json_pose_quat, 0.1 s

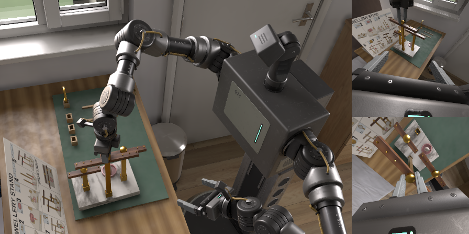R 588 -137 305, 0 0 -100, -62 -78 0, 25. L 416 141 357, 33 -83 -46, -94 -30 -13, 110. Base. Camera 885 645 1503, -38 -53 -76, -87 49 9
{"right": {"position": [0.588, -0.137, 0.305], "rotation": [0.000, 0.945, -0.328, 0.002], "gripper": 0.025}, "left": {"position": [0.416, 0.141, 0.357], "rotation": [0.261, 0.670, -0.530, 0.450], "gripper": 0.110}, "base": [0.000, 0.000, 0.000]}

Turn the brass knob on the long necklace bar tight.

{"right": {"position": [0.588, -0.137, 0.306], "rotation": [0.001, 0.904, -0.427, 0.001], "gripper": 0.015}}
